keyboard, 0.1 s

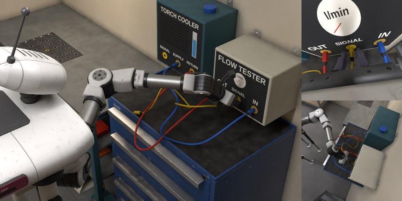R 298 1038 1430, 58 65 48, 64 -1 -77, 32. Base. Camera 2143, -1 58 81, 100 2 0

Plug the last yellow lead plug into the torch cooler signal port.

> a2 r3 s2
